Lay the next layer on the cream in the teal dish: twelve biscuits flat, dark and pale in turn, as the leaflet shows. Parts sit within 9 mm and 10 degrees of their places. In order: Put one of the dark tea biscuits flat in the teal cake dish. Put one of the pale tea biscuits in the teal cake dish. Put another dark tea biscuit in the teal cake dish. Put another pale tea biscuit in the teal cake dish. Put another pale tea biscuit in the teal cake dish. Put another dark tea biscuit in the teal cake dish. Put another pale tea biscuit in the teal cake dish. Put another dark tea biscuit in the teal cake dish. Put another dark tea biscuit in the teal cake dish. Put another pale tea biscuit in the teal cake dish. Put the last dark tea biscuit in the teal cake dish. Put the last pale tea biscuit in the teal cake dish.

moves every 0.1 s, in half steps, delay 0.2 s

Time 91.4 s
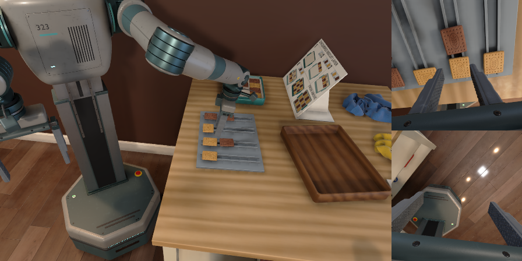C539 R403629367500600500411500455128e322574348 L531673456483598504489502401051e485564407

L472536437e473514491
L484532465e488516497
L493522484
hold
hold
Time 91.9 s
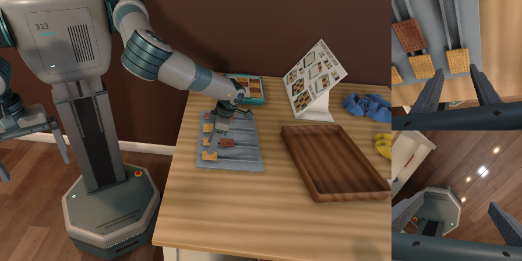C539 R403629367500600500411500455128e322574348 L523678438480598503490501401051e474565403

hold
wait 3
L501500505
L503500507
hold
hold
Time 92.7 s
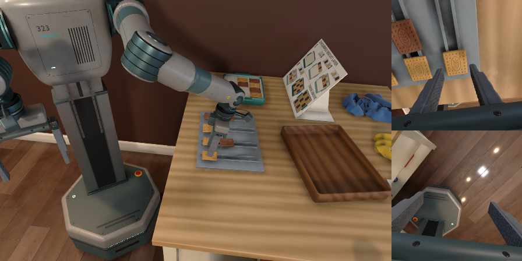C539 R403629367500600500411500455128e322574348 L523679437480598502490500401051e474566403

hold
hold
L496512502499500502513
L493526500
L490536501
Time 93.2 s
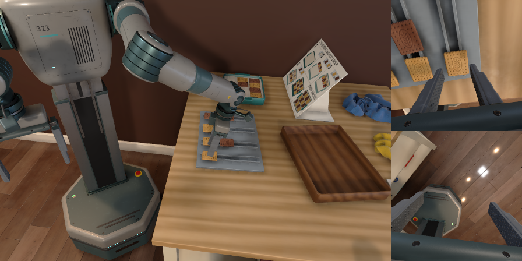C539 R403629367500600500411500455128e322574348 L523680437480598502490500401052e474566404

L490536501
L493530503500502500500
L495522501
hold
L499506502500500500500
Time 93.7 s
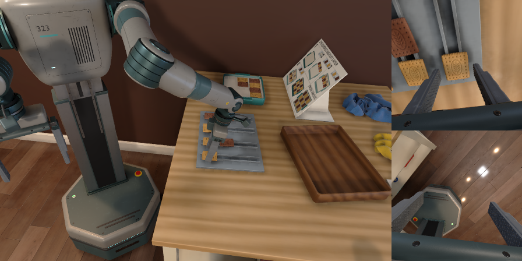C539 R403629367500600500411500455128e322574348 L522686437479598502490500401064e475570404

hold
hold
L499498502
L499498502
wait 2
L499498502500500500480
hold
